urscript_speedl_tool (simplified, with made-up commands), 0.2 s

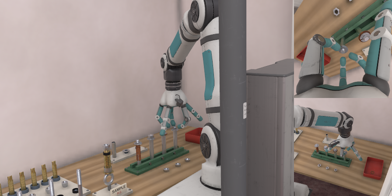R 85 410 1388, 0 100 0, -71 0 71, 32, tips 0 -24 133, 109 -35 133, 14 19 133, -14 19 133, -112 -37 130. Camera 1337, -1 20 98, 100 5 0

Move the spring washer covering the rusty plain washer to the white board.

speedl(in_tool([0.053, -0.003, -0.090, 0.00, 0.00, 0.00]), a=5)
rq_move(203)
set_thumb([0.000, 0.000, 0.000])
set_index([0.000, 0.000, 0.000])
set_middle([0.000, 0.000, 0.000])
set_ring([0.000, 0.000, 0.000])
set_little([0.000, 0.000, 0.000])
